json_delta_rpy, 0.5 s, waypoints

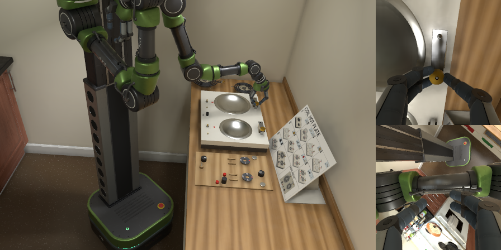R 303 -213 1598, -47 -1 -88, 88 0 -47, 40, tips 0 -29 145, 12 28 146, -12 28 146. L 365 676 973, 0 0 -100, 71 70 0, 14, tips 0 16 144, 12 -15 146, -12 -16 146. Base. Camera 1213 -782 2049, -54 57 -62, 69 73 6

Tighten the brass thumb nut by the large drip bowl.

{"right": {"position": {"x": -0.1, "y": 0.2, "z": 0.0}, "rotation": {"roll": 0.1, "pitch": 0.0, "yaw": 0.0}, "grip": 0.31, "thumb": {"thumb_x": 0.0, "thumb_y": 0.3, "thumb_z": 0.1}, "index": {"index_x": 0.0, "index_y": 0.3, "index_z": 0.1}, "middle": {"middle_x": 0.0, "middle_y": 0.3, "middle_z": 0.1}}, "left": {"position": {"x": 0.3, "y": -1.2, "z": 1.5}, "rotation": {"roll": -0.1, "pitch": 0.0, "yaw": -47.5}, "grip": 0.00, "thumb": {"thumb_x": 0.0, "thumb_y": -32.9, "thumb_z": -20.0}, "index": {"index_x": 0.0, "index_y": 27.4, "index_z": -14.1}, "middle": {"middle_x": 0.0, "middle_y": 28.6, "middle_z": -14.1}}, "base": {"forward": 0.3, "left": -0.3, "turn_left": 0.0}}
